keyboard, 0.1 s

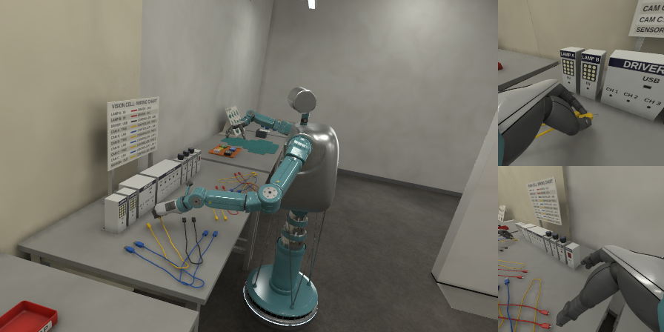R -24 462 2019, 9 74 -66, -99 0 -13, 96, tips 15 -12 123, 21 106 124, 4 106 125. L -292 643 1129, -37 74 56, 84 0 55, 0, tips 16 -36 123, 16 -58 125, 6 -44 64. Base. Camera 694, 5 31 95, 99 -14 0

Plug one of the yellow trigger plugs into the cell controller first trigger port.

L> r3 thumb 0 -1 1 middle 0 -1 -1
